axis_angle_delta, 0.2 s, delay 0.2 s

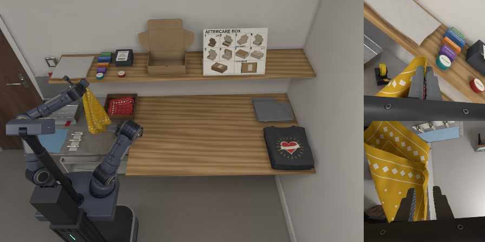R 441 -157 1026, 32 92 -23, -94 33 0, 26. L 539 -36 1364, 89 18 -42, 37 -83 42, 2. Base. Camera -742 -705 2449, 66 3 -75, 1 -100 -3

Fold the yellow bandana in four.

right position: 1.3 2.8 -0.7; rotation: 0.24 -0.05 0.97 4.3
left position: 0.0 0.0 0.0; rotation: 0.05 0.31 0.95 0.1; gripper: 0.0
